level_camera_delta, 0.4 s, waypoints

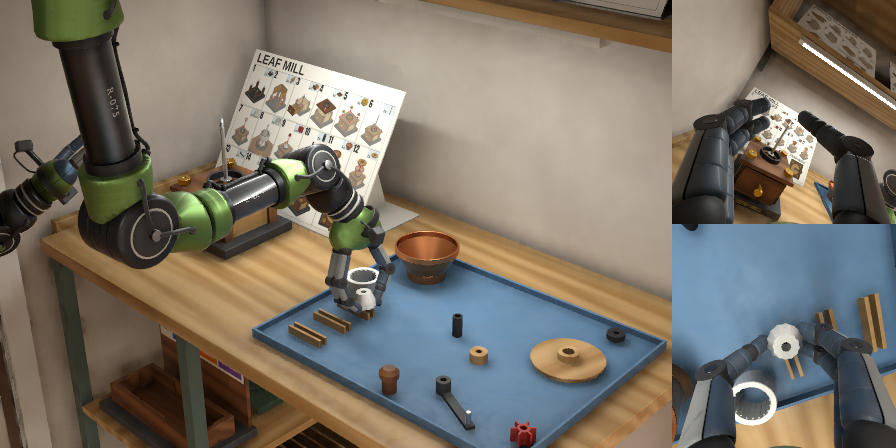R 23 846 1458, 10 95 -28, -84 -7 -53, 28, tips 0 -23 145, 12 22 147, -12 22 146. L -420 632 1669, 56 -37 75, 60 -45 -67, 30, tips 0 24 145, 12 -23 146, -12 -23 146. Base. Camera 880, -1 44 90, 100 3 0

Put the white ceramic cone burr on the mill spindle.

R499478501500500500485t500513496i500489496m500491497 L500500500500500500499t500500500i500500500m500500500 B500500500
